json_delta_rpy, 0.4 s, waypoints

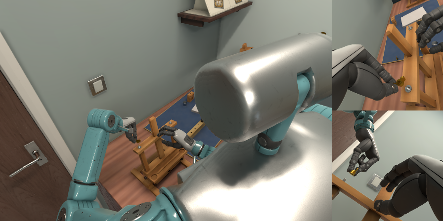R 430 11 1080, 79 49 -38, 35 16 93, 27, tips 15 26 124, 24 68 125, 7 68 125. L 473 119 1100, -11 -10 -99, -77 64 2, 0, tips 15 -38 124, 17 -51 125, 6 -45 63. Base. Camera -80 253 1696, 68 -36 -64, -50 -86 -6

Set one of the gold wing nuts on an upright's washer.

{"right": {"position": {"x": -3.4, "y": 13.3, "z": -9.8}, "rotation": {"roll": 0.1, "pitch": 0.1, "yaw": 0.2}, "grip": 0.28, "thumb": {"thumb_x": 0.0, "thumb_y": -1.0, "thumb_z": 0.1}, "index": {"index_x": 0.0, "index_y": 0.6, "index_z": 0.2}, "middle": {"middle_x": -0.7, "middle_y": 0.0, "middle_z": 0.2}}, "left": {"position": {"x": -0.7, "y": -0.9, "z": 0.1}, "thumb": {"thumb_x": 2.4, "thumb_y": -11.1, "thumb_z": -3.7}, "index": {"index_x": 0.9, "index_y": 4.5, "index_z": -2.2}, "middle": {"middle_x": 0.0, "middle_y": -0.1, "middle_z": 0.0}}, "base": {"forward": -0.1, "left": -0.5, "turn_left": 0.0}}
